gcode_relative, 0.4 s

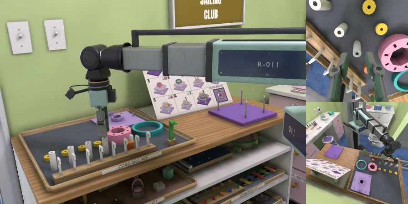R 659 -238 88, 0 0 -100, 0 -100 0, 32. Base. Camera 471 619 421, 3 -96 -28, -100 -2 -5

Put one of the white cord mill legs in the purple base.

G91 G1 X0.2 Y-0.1 Z-25.4
